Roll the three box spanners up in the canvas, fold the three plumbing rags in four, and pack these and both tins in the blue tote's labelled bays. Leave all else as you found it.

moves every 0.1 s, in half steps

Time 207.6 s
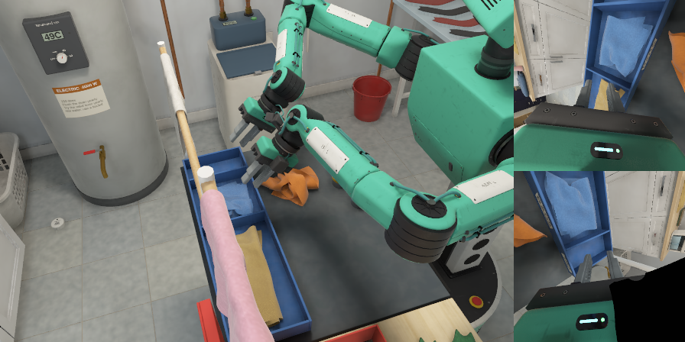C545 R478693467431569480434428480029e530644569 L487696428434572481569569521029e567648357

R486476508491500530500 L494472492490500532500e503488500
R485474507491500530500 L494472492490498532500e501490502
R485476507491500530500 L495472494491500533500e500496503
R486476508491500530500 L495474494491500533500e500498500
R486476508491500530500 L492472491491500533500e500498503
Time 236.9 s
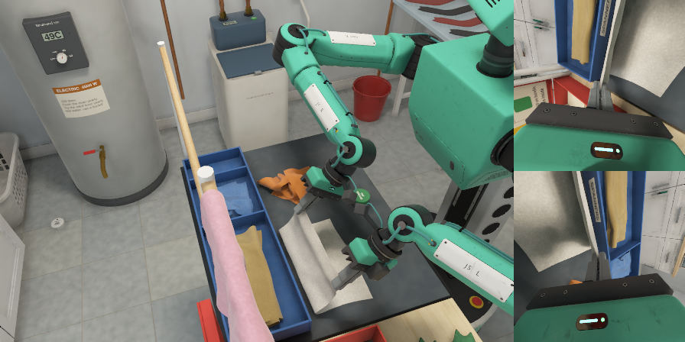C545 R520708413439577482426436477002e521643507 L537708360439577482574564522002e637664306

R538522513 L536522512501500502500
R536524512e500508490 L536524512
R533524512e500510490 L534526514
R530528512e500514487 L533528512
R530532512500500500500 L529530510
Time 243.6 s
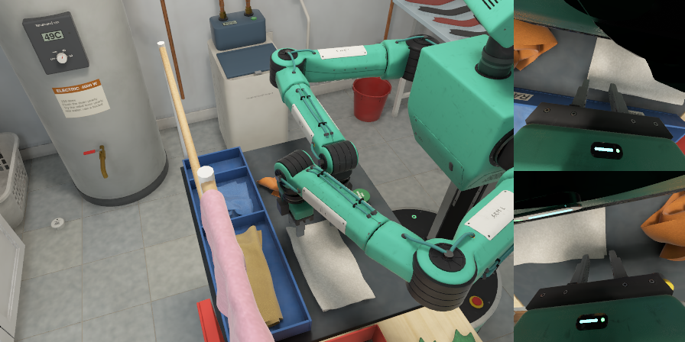C545 R541724420498600495465503594038e518663512 L518724411504600497535495406038e575663342

R497506500497514500500 L487510518500514500500
L496506508
R503500500500502500500 L500500503500502500500
hold
R501498502
R501498502
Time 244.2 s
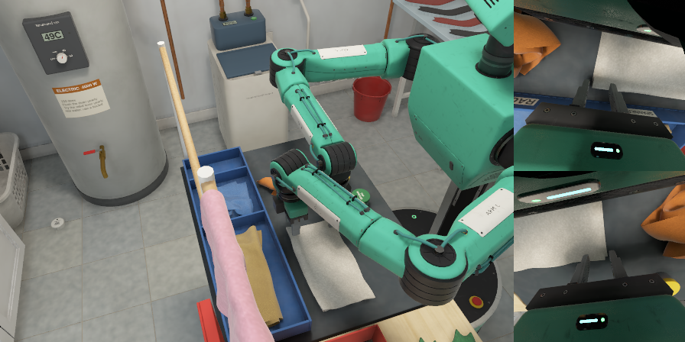C545 R541725420498600495471505596038e517663512 L516726413505600496529495404038e573664345

R501502502 L503502500
R501508502 L503508500
R501516502 L503516503
R501520502 L503518503500500503500
R503516500499500498500 L501516502
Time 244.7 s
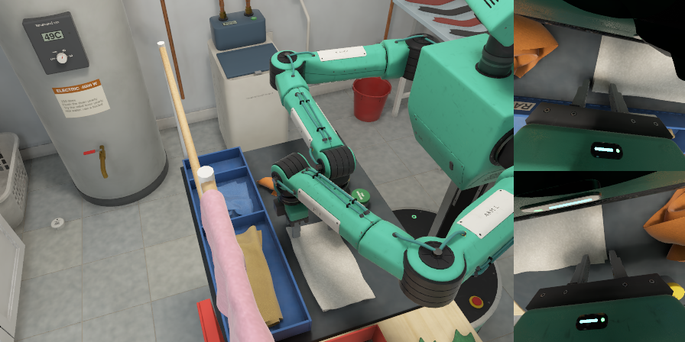C545 R541728420498600495471504596038e517665512 L516729414504600496529495404038e573665345

R503510500 L503510500
L504506502
R501502502
L501498502
hold
hold
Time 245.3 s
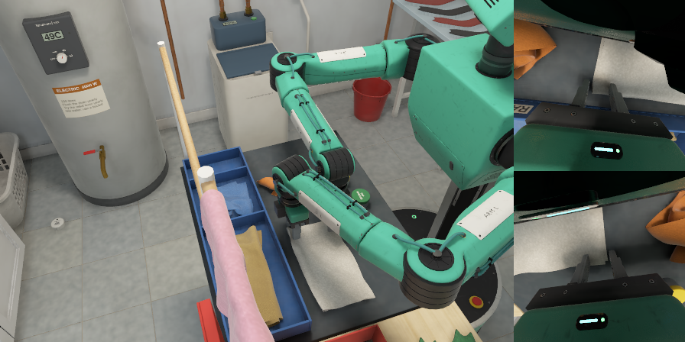C545 R541730420499600494471505596038e517667513 L516731414504600496529495404038e573666345

hold
R501500502 L501500502
R501504502 L501506502
R500506500 L503508500
R500506500 L502506499
R501506502 L502504499
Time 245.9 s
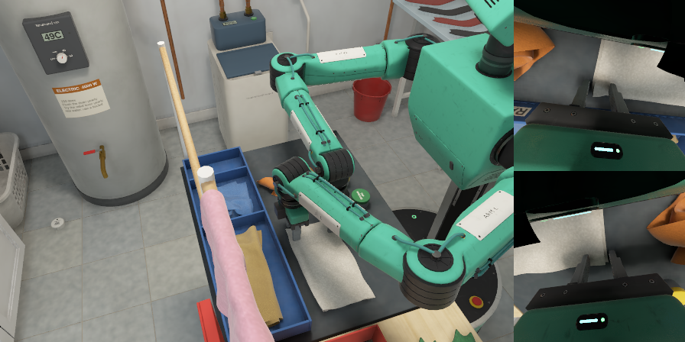C545 R541730420499600494471505596038e517667513 L516732413504600496529495404038e573667345

L501504502
R501504502 L501506502
R501504502503500500500
R503504500503500500496 L502504499500500500496
R502504499
R503504497500500500493 L502504496499500498493
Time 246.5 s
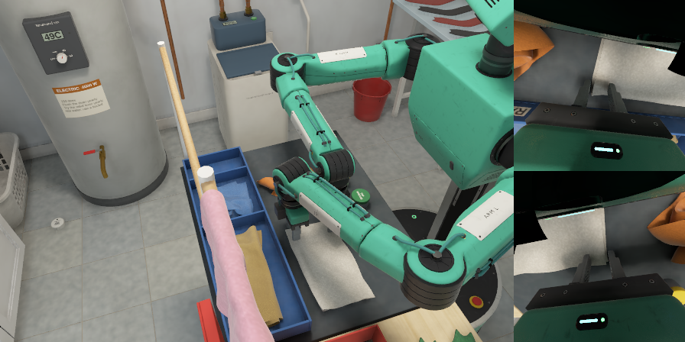C545 R541730420499600495471505596034e517667512 L516732413503600496529495404034e573667345

L502504496
R502504499500500500495 L503504497500500500495
R502504496 L503504495
R502504496501500502496 L503504495500500500495
R503504497
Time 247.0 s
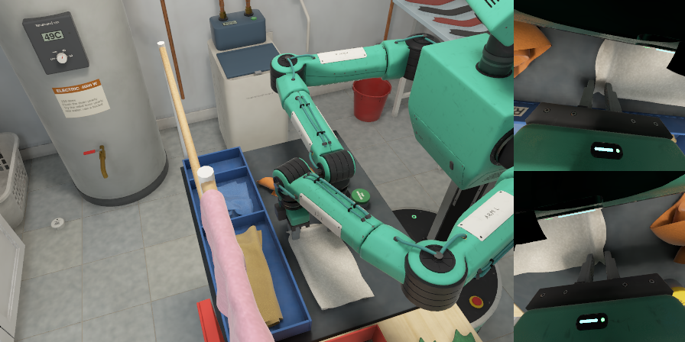C545 R541730419499600494471505596021e518667511 L517732412504600496529495404021e573667344

R502504499502500499496 L502504496500500500496
R503504497
R503504497500500500495 L502504496500500500495
R503504497 L503502495
R503504497501500502496 L503504495500500500497
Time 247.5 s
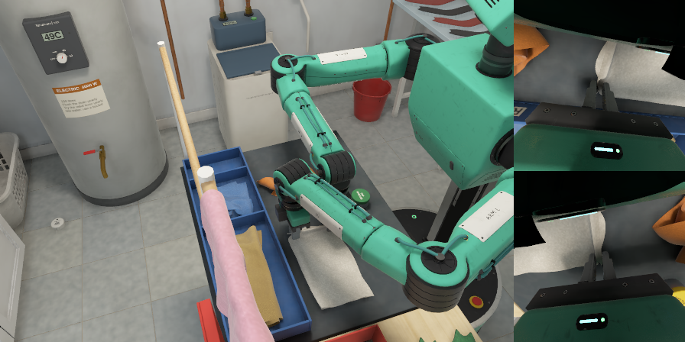C545 R541730418499600494471505596013e518668510 L517732412504600496529495404012e574667343

R503502497
R505504496500500500495 L502504496500500500497
R505504496 L501504494
L501504494
R505504496 L502504493
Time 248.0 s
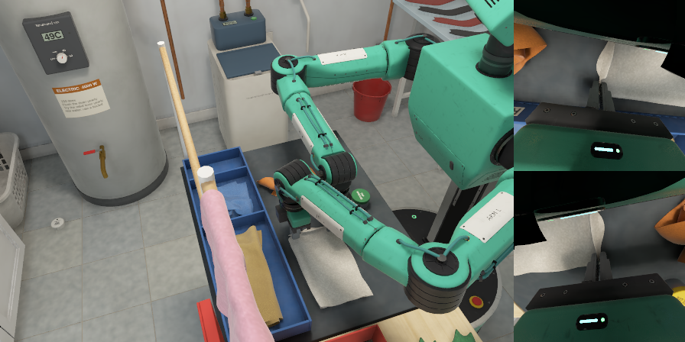C545 R541730417498600494471505596004e518667509 L517732411504600496529495404004e574667343

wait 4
L500502497
hold
hold
hold
R504496499502500499500 L500494497501500502500
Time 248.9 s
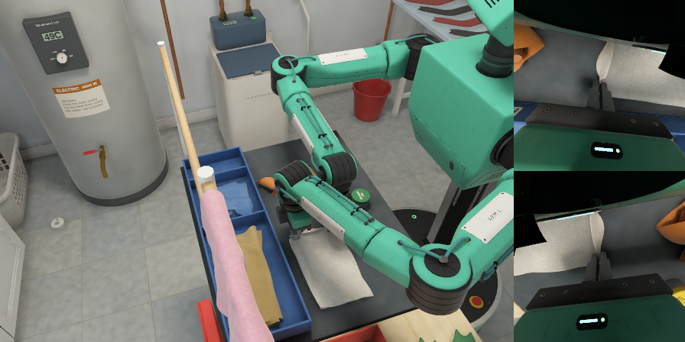C545 R541730417498600494471505596004e518667509 L517732410504600496529495404004e575667342

R504484499503500500500 L500482497
R505464496504500502500 L501462494504500502500
R506446495506500501500 L502444490507500502500
R507438492506500501500 L504438486507498502500
R507438489507498502500 L504438486507498502500
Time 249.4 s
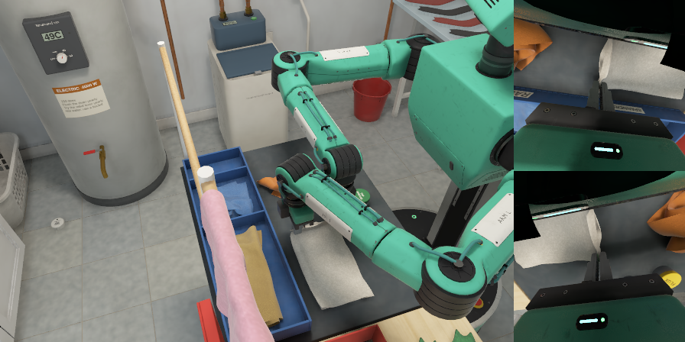C545 R542719415497600499471500596004e519662505 L518721407503600501529500404004e578664339

R506440488507498502500 L504438486507498502500e516470485
R506440488507496502500e508460478 L505436483505496503500e521472481
R506438488507496502500e511458476 L506436482505496503500e516474485
R506438488507496502500 L506438482507496502500
R507440487504496502500 L507438484507496502500
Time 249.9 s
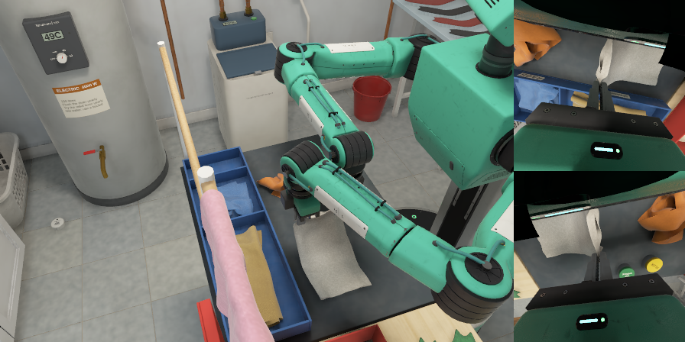C545 R543703411495600505468494594004e521651499 L519704403501600507532507406004e583657334

R504440489504496502500 L506438482504496502500
R504440492506496501500 L506436485504496502500
R502438496507494502500 L507438487505494503500
R502440499508490504500e515462483 L507440489508488504500
R498440501509482505500e520444486 L505440491509482505500
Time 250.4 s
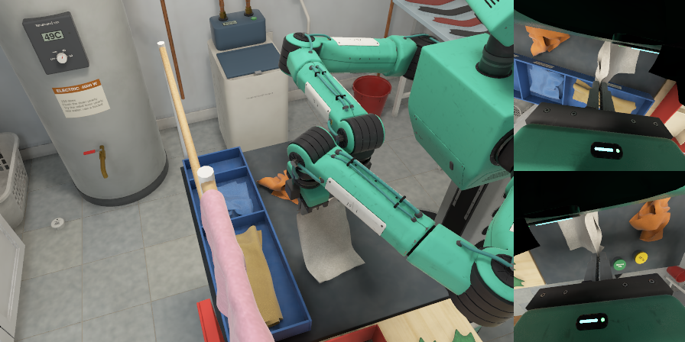C545 R544687409492599511461487591004e525642493 L520688399497599513539513409004e588652330

R494440505511478507500e525430490 L504440492511478507500
R495440509511476507500e529426495 L503442495511476507500
R493442513512476508500e530430499 L503442497513476507500
R488444517512476508500e531434500 L503444500513476507500
R485446520512476506500e531438506 L499446506511476507500
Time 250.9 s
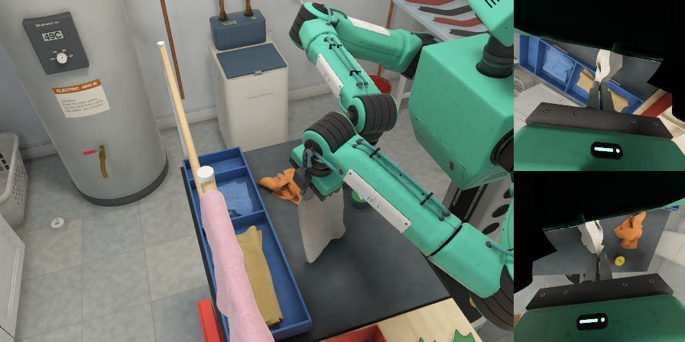C545 R541672411482597518443475578004e533622493 L521673397487597522557526422004e594647326

R483452524511476507500e529442510 L497450513511476507500
R481458528510476510500e525448518 L495460517512476508500
R478464530509476511500e519460523 L494468518509476511500
R478470533508474509500e515464531 L492474519506476511500
R475474536506474511500e516462536 L492476522506476511500
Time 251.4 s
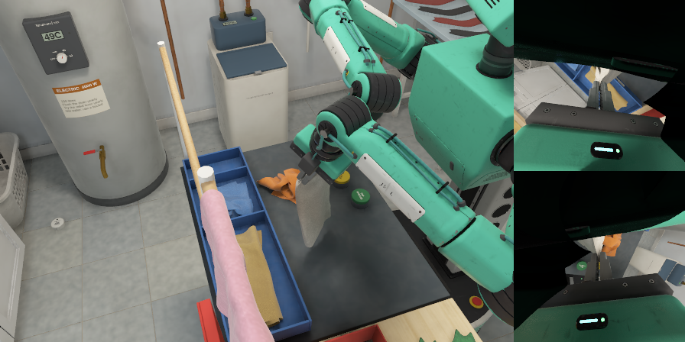C545 R535663419470593521430463561004e539609499 L519664401473593526570537439004e596644326

R473476540506476511500e509470539 L492478525506474511500
R471480541506476511500e500484541 L491478528506474511500
R471482544506476511500 L490480529508476509500
R471484544506474511500 L488482530509476511500
R470482542506474511500 L490484532507474512500
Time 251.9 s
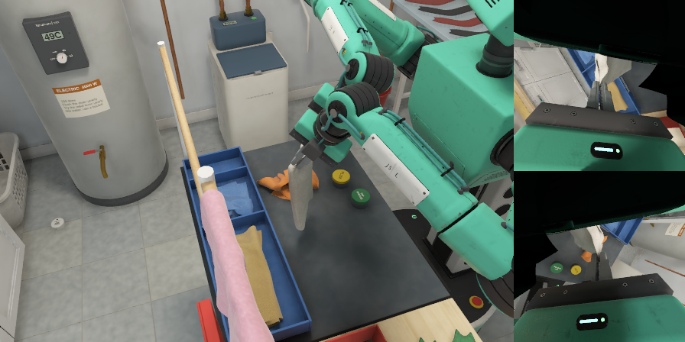C545 R527658429456588517422453541004e540604511 L516659408458588524578548459004e595640327

R470482542507476512500 L488484533506474511500e488478517
R469484541507476512500 L485484533506476511500
R466486540506474511500 L483486529506476511500
R463488540506476511500 L481488531506476511500
R460488540503478510500e496506555 L480490532504476512500
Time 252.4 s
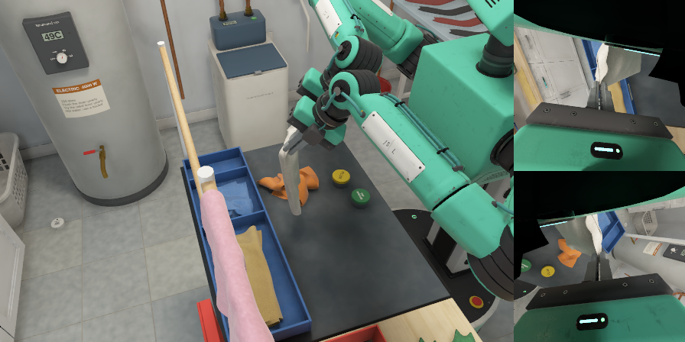C545 R517655439444582510420443520004e538604525 L511656416445582517580557480004e592635332

R459490538503478510500e495508558 L478490533502478512500
R455492539500480510500e494514559 L474490534500480510500
R450496537500480510500e492520558 L469492535500480510500
R448498534500480510500e491526556 L468496534500480510500
R450500533500480510500e484538554 L468498534500480510500
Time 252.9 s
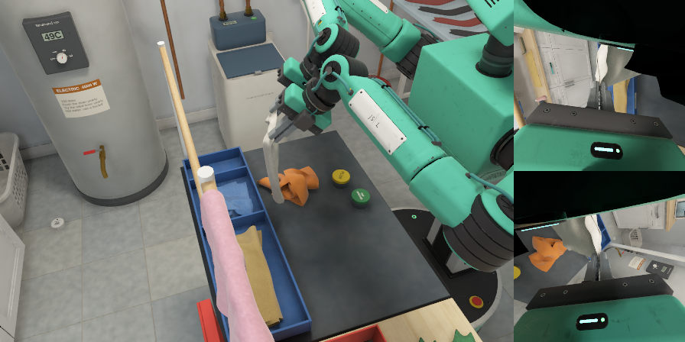C545 R504653449436577499423436504004e537607541 L502655424435576506576565496004e584630341

R450500533500482510500 L467498532502480512500
R448498534500482510500 L465498530502480512500
R451498532500482510500 L467498529502482509500
R465498523501486507500 L478496523501486507500
R480498514501490504500 L489498514499492506500
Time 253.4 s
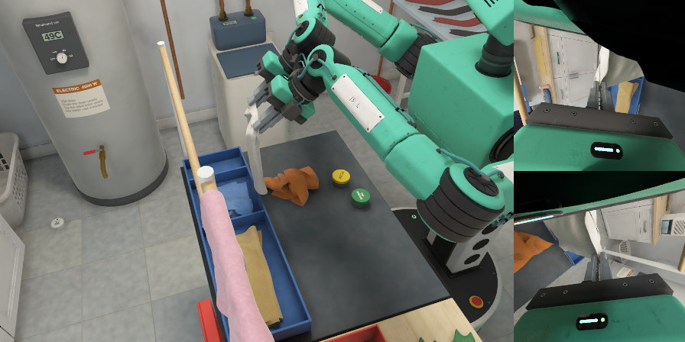C545 R491654456431572489429430493004e535615554 L494655432429571496570571508004e577628352

R494498505 L498498504500496503500
hold
L502498499
hold
hold
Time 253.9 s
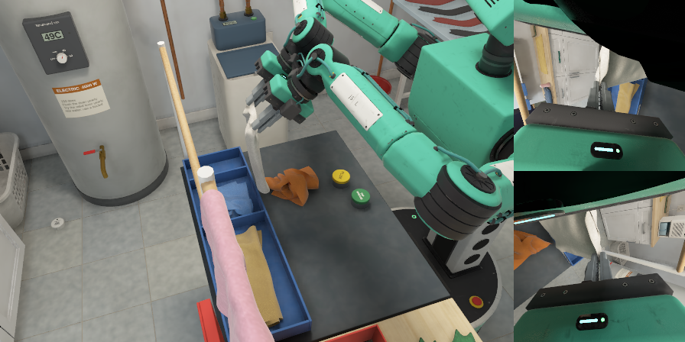C545 R491654457431571489429430492004e535616556 L493655432429570495570571508004e576627354

hold
L503498497
R503498497 L505498496
hold
hold
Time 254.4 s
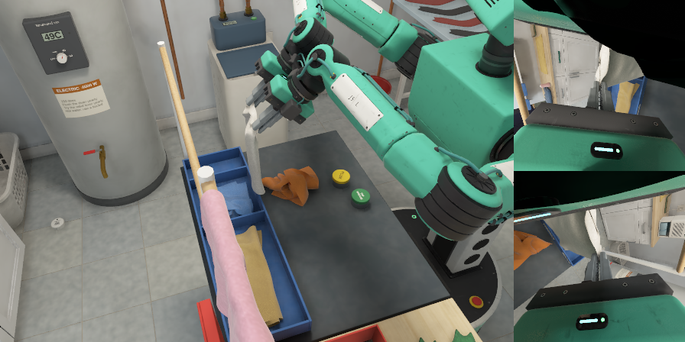C545 R491654457431571489429430492004e535616555 L494655432429570495570571508004e576628354

hold
hold
hold
hold
hold
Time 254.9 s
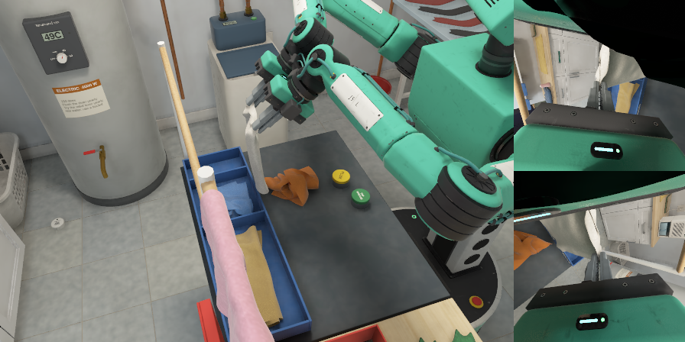C545 R491654457431571489429430492004e535616555 L494655432429570495570571508004e576628354

hold
hold
hold
hold
hold
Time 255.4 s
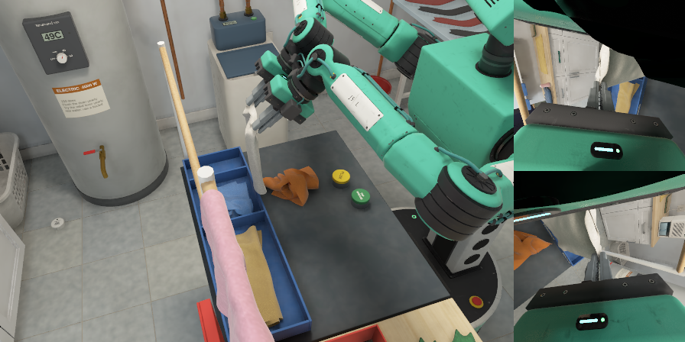C545 R491654457431571489429430492004e535616555 L494655432429570495570571508004e576628354

hold
hold
hold
R499498498 L499500498
R493500498500498503500 L495500497500498500500
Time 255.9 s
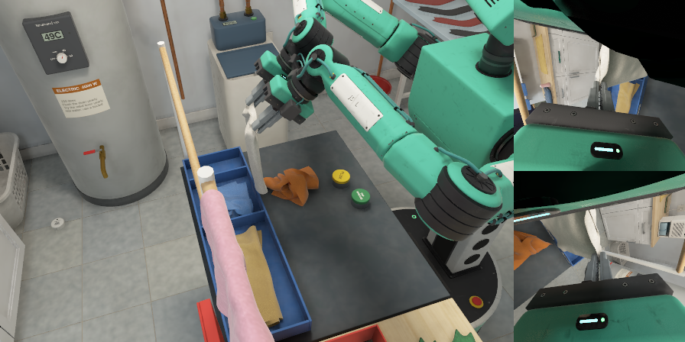C545 R490654456431571489429430491004e535616555 L493655432429570495570571508004e576628354

R485504497500496503500 L488502494500496500500
R478506495500494500500 L482504494500494500500
R475506494500494500500 L479506494500494500500
R475506494498494501500 L479506494500494500500
R476510496500494503500 L482508494500494500500
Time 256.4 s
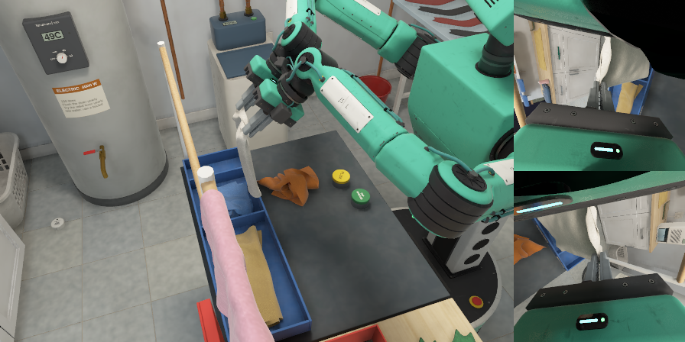C545 R484656455431571484430429488004e534619556 L488657430430571492570571512004e574629356

R478514495500494503500 L485514494501494502500
R486520496e493510498 L489520496e494508505
R493526498500498500500 L495526497500498500500
R499526498 L502526499
R500528500500498500500 L502528499500498500500
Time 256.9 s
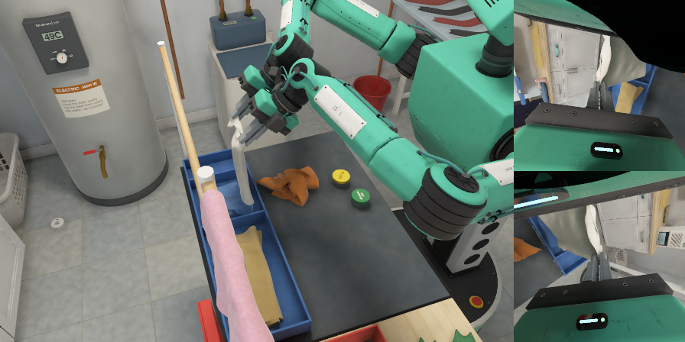C545 R481663454431570483431429486004e532623556 L485663430430571490569571514004e572631356

R499528498 L499528498
R496526498500498500500 L496528498500498500500
R492524496 L493526495500498500500
R489522496502498499500 L491522495500496500500
R485522494502496499500 L489520496
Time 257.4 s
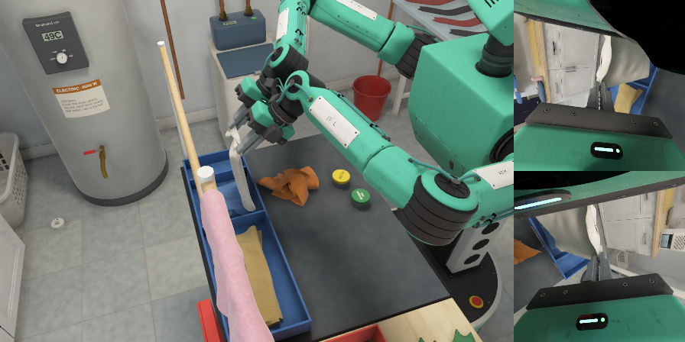C545 R478670453432571481431429484004e530626556 L483670429430571488569571516004e571635357

R483522495 L488520494500496497500
R483520495499496498500 L485522494500496497500
R482520494e494510492 L485520494
R482520494502498499500 L484518493500498500500
R484518493502498499500 L484518493500496500500
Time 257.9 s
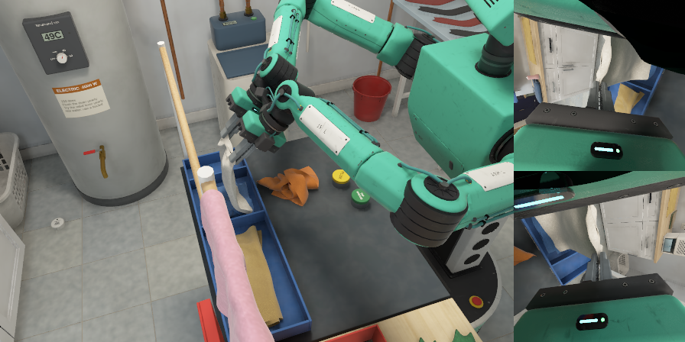C545 R473676452434572480430431482004e528629554 L478676427432572487570570517004e569638358

R482518494500498500500 L484518493502496499500
R481518495500496500500 L485518494e492508509
R482518494 L485518494500498500500
R482516494500498500500 L485516494500496500500
R488512494 L488512494
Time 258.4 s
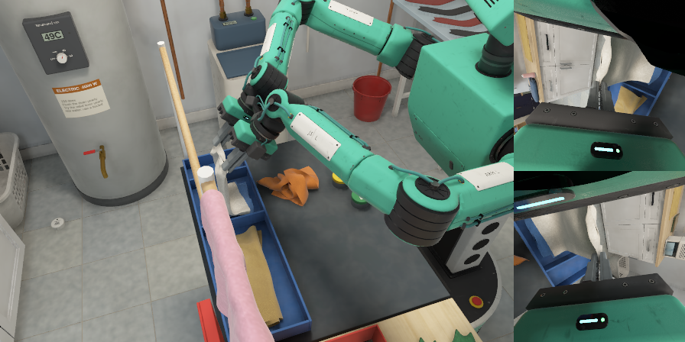C545 R467681450435572478430431481004e526633552 L473682426433572485570569520004e567641360

R492508496 L493506495
R499502498502500499500 L500502497
L502500499500500500500
hold
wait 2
L504496499
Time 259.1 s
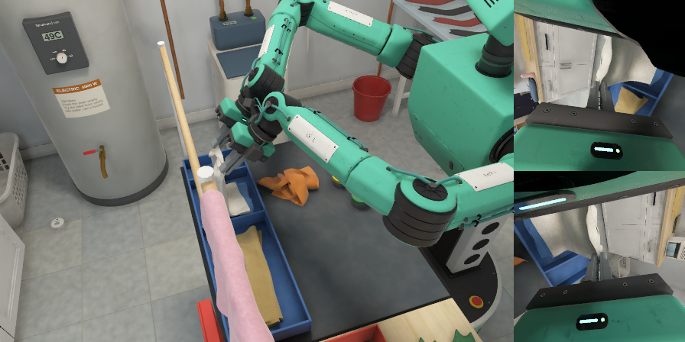C545 R466682450435573478430432480004e526634552 L472683426433573485570569520004e566642361

hold
hold
R499500498 L499500498
R495504497 L496504498
R489512496500498500500 L492512496
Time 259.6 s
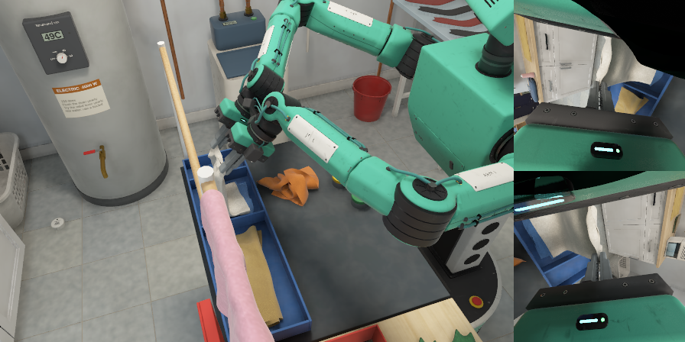C545 R465683450435573478430432480004e526634551 L472683426433573485570569520004e566642361

R483516495 L487516493500498497500
R479520494 L484516493
R481520492 L485516494
R482518494502500499500 L485516494
R482518494502498499500 L485516494500498500500
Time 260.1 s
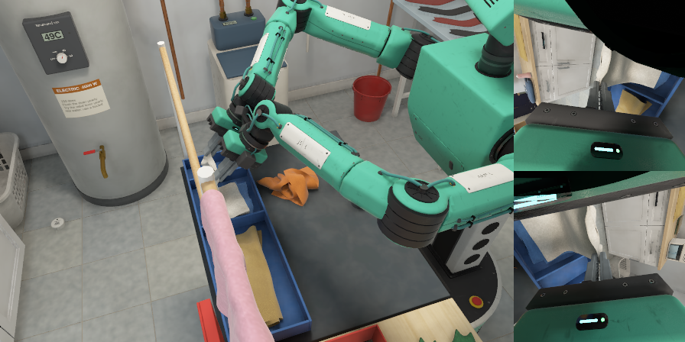C545 R460688448436573478430432479004e524638549 L467688424434574485571568520004e564645362

R481520492 L484516493
R481520492e493512485 L484518493
R481518495499500498500e493510482 L484518493502500499500
R482518494 L482518494
R482520494502500499500 L482518494500500497500
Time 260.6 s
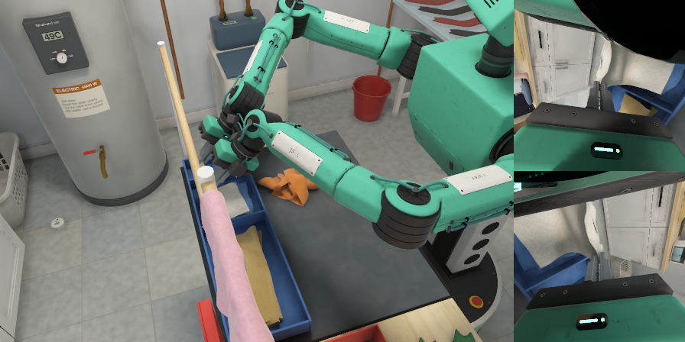C545 R454694446437574477429433479004e522640545 L462693423435574485571567521004e563649365

R481520492502500499500 L482520494
R482518494 L481520492
R481520495502500499500 L481520492502498499500
R482520494 L482520494
R485518494500500497500 L485518494502500499500e493510513
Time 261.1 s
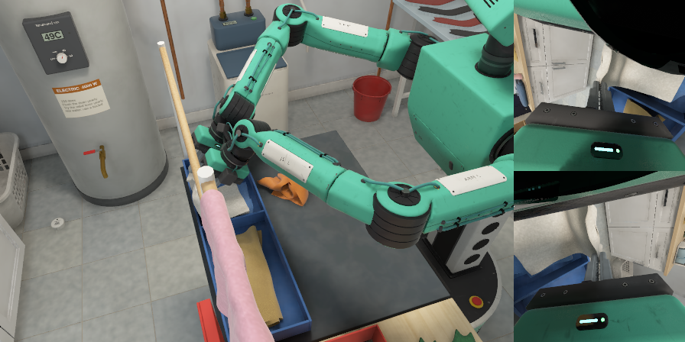C545 R448700445438576478428434478004e520644541 L456699421437576485572565522004e561653368

R499516498 L500516497
R515512503 L515510503500500500500
R526506507 L526508507
R530502509 L531502506
R530502509 L532504508
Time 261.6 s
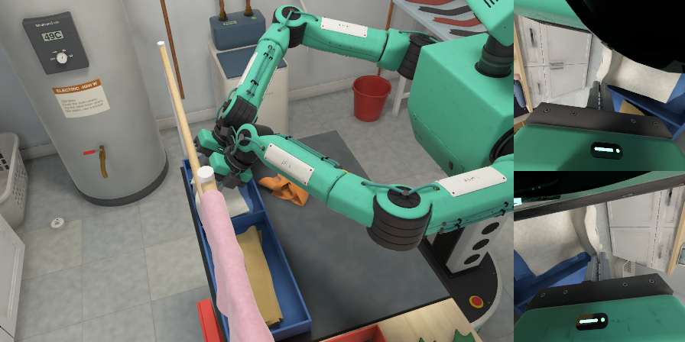C545 R452703446439576478427435478004e520646543 L460702422437576485573565522004e561653366

R530504509 L532506508
R530508509e502498509 L531508506
R529512507e501498504 L529510507
R529512507 L529512507
R529512507 L529512507
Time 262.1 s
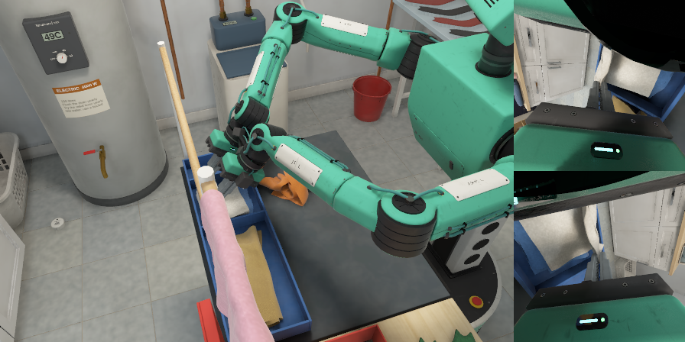C545 R459706448439576478427435478004e521645547 L467705424437576485573565522004e563654363

R528514509 L528514506
R526516507 L525516506
R525520506 L525518506
R522522505 L523518507
R522522505 L522520505
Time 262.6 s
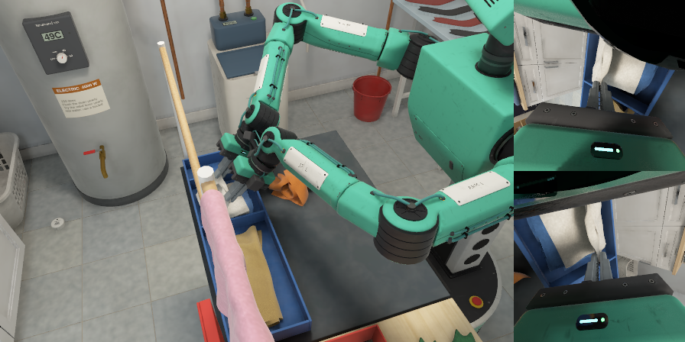C545 R465711450439576478427435478004e522647550 L473710426437576485573565522004e563656361

R521520506 L522522505
R521522506 L521524504e498506501
R519524505 L519524505e498510501
R518524503 L518524503e498510501
R515524503 L517524502e500516497
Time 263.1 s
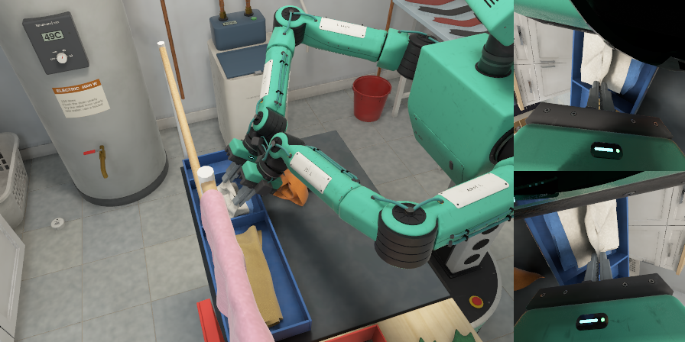C545 R470718451439576478427435478004e521650551 L478717428437576485573565522004e564658360

R513516503 L511516501
R510510502 L508510501
R506504501 L506504501
hold
hold
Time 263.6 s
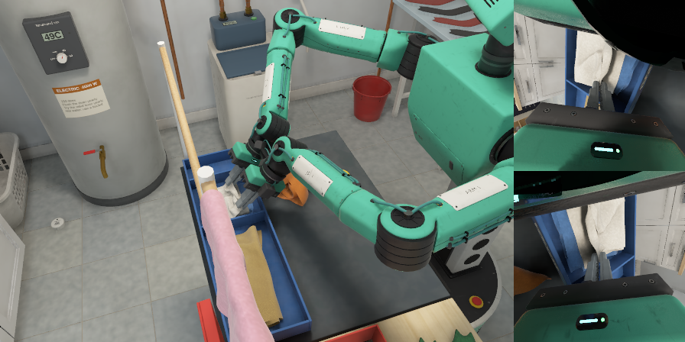C545 R472721452439576478427435478004e521652551 L480720428437576485573565522004e564660360

R506500501502500499500 L506500501500500497500
R510502502500500497503 L510504502500500497504
R514502504501500494500 L511504501501500494500
R514500504504500492508 L511502501504500492508
R508498501504500492500e498490488 L508498501504500492500
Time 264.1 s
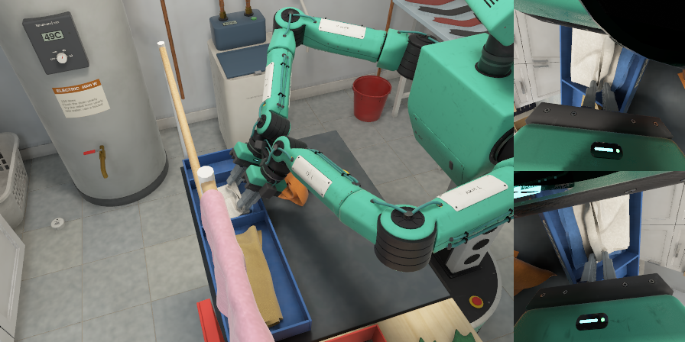C545 R474721452442579479424439477013e521652552 L481721428440579486576561523013e564660360

R506496498502500493508 L506496501502500493508
R504494499502500493500 L503494500502500493500
R504494502502500493500 L503494500502500493500
R506496501504500489500 L506496501504500489500
R508498501505500483497 L510498502505500483500
